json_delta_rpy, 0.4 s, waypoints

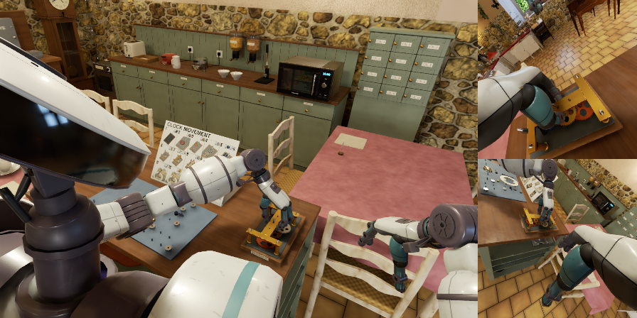R 495 -456 251, 0 0 -100, 87 50 -1, 119, tips 21 -14 152, 30 130 154, 6 130 155. L 723 -145 91, 2 0 -100, 20 98 0, 28, tips 21 -33 153, 33 -81 155, 9 -82 154. Base. Camera -108 -245 837, 83 25 -50, 30 -95 3

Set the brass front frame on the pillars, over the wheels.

{"right": {"position": {"x": 0.6, "y": 0.0, "z": -0.1}, "thumb": {"thumb_x": -0.1, "thumb_y": 0.1, "thumb_z": 0.0}, "index": {"index_x": 0.0, "index_y": -0.1, "index_z": 0.0}}, "left": {"position": {"x": -0.8, "y": -0.2, "z": -3.1}, "rotation": {"roll": 0.1, "pitch": 0.0, "yaw": 0.0}, "grip": 0.11, "thumb": {"thumb_x": 2.4, "thumb_y": -27.4, "thumb_z": -8.2}, "index": {"index_x": -1.3, "index_y": 13.9, "index_z": -3.9}, "middle": {"middle_x": -0.6, "middle_y": 13.6, "middle_z": -5.2}}, "base": {"forward": 0.1, "left": 0.1, "turn_left": 0.0}}
